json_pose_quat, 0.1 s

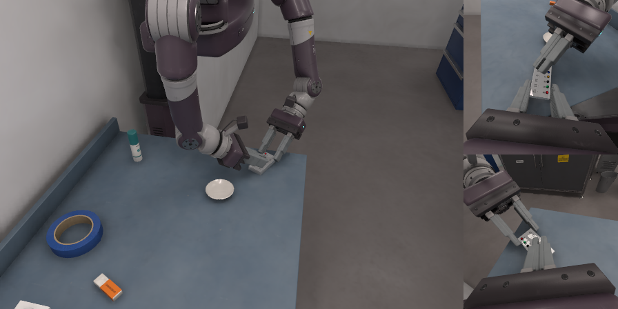R 247 -341 30, 72 39 -57, 47 -88 -1, 4. L 266 -293 21, -36 -72 -60, -89 45 0, 39. Camera 324 -1043 622, -17 76 -63, 98 21 -1
{"right": {"position": [0.247, -0.341, 0.030], "rotation": [0.115, -0.861, -0.214, -0.447], "gripper": 0.004}, "left": {"position": [0.266, -0.293, 0.021], "rotation": [0.382, 0.468, -0.761, 0.237], "gripper": 0.039}}

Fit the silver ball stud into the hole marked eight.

{"right": {"position": [0.247, -0.341, 0.028], "rotation": [0.116, -0.863, -0.213, -0.443], "gripper": 0.014}, "left": {"position": [0.266, -0.293, 0.020], "rotation": [0.381, 0.469, -0.761, 0.236], "gripper": 0.029}}
